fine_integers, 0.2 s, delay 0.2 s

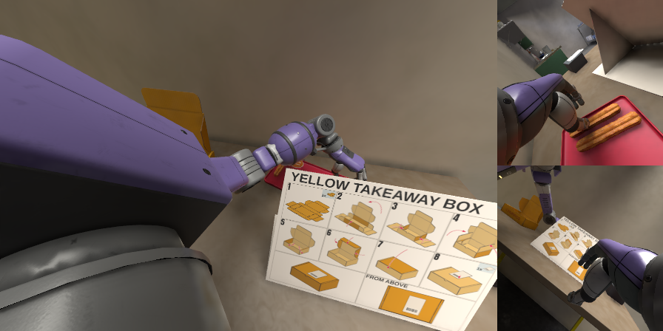R 258 -269 897, 31 53 -79, 39 68 62, 62, tips 15 8 124, 21 85 125, 4 86 125, -12 86 122. L 614 217 849, 10 -19 -98, -45 87 -21, 30, tips 15 -24 124, 21 -69 125, 4 -69 126, -13 -69 122. Base. Head 59 44. Camera 136 71 1292, 37 62 -69, 86 -51 0
25834,-26940,89749,7228,27251,9383,6223,1484,822,12414,2061,8514,12528,420,8577,12530,-1227,8614,12204,61440,21743,84865,-7200,29863,-3190,2967,1497,-2437,12432,2118,-6910,12508,369,-6897,12568,-1280,-6945,12183,0,0,0,10339,7666

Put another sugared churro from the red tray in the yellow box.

25827,-26913,89735,7228,27251,9385,6247,1489,850,12413,2079,8531,12576,368,8583,12557,-1229,8611,12208,61424,21396,81880,-7216,29855,-3197,2988,1491,-2413,12507,2120,-6903,12554,372,-6837,12568,-1277,-6937,12149,-16,7,1,10324,7668
